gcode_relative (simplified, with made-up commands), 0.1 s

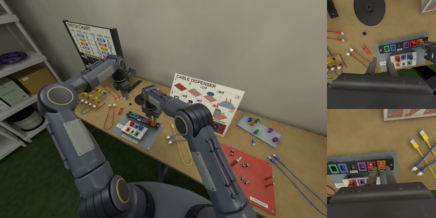R 502 193 75, -1 0 -100, -25 -97 0, 24. L 562 382 185, 0 0 -100, -51 -86 0, 28. Base. Camera 52 21 692, 66 15 -73, 22 -97 0

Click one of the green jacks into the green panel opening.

T1 G91 G1 X-4.1 Y-7.4 Z15.7 A0.0 B0.0 C0.5 S24.2
T2 G91 G1 X-14.2 Y-13.3 Z10.6
